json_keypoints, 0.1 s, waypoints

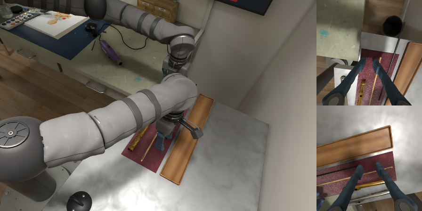R 649 42 853, 0 -2 -100, -47 -88 1, 40. L 668 299 839, 1 0 -100, 92 -39 1, 23. Camera 583 -281 1445, 5 62 -78, 99 7 12
{"right": {"points": [649.2, 43.5, 973.1, 663.4, 68.1, 852.7, 635.3, 15.2, 853.5]}, "left": {"points": [666.8, 299.1, 958.8, 687.4, 290.7, 839.0, 648.0, 307.2, 838.6]}}

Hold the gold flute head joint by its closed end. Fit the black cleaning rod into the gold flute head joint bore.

{"right": {"points": [636.3, 71.3, 985.4, 663.5, 95.1, 867.1, 618.3, 55.8, 864.0]}, "left": {"points": [684.9, 313.9, 978.2, 704.8, 305.2, 858.3, 665.4, 321.7, 858.2]}}
